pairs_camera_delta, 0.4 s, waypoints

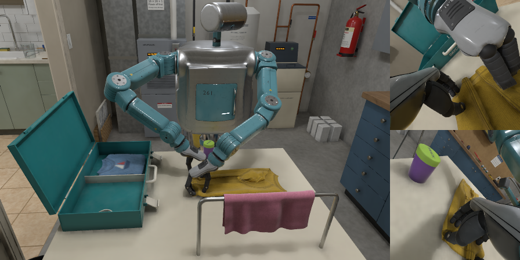R 8 186 1105, 0 93 38, 100 1 -3, 23, tips 15 28 125, 21 65 126, 4 66 125. L 14 234 1008, -1 92 38, 99 -6 16, 26, tips 15 -26 124, 21 -67 125, 4 -67 125. Base. Camera 1477, 1 -89 -45

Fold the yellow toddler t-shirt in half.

R: position x=+3 y=+2 z=+1 rotation rx=+0.1 ry=-0.2 rz=+0.3 grip=-16 thumb thumb_x=+0 thumb_y=+8 thumb_z=+0 index index_x=+1 index_y=-11 index_z=+0 middle middle_x=+0 middle_y=-8 middle_z=+0 | L: position x=+6 y=+3 z=+2 rotation rx=+0.1 ry=+0.1 rz=-0.2 grip=-13 thumb thumb_x=+0 thumb_y=-7 thumb_z=+0 index index_x=+0 index_y=+8 index_z=+0 middle middle_x=+0 middle_y=+7 middle_z=+0 | base forward=+0 left=+0 turn_left=+0.0
